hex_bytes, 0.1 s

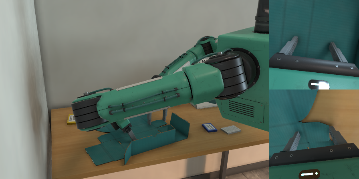R 115 628 1243, -4 100 -1, 87 4 48, 83. L -27 632 1099, 41 89 21, 46 0 -89, 90. Base. Camera 649, 0 34 94, 100 0 0

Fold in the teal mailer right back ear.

7FF7E67B980080080044E8008008008008008002E9800800800
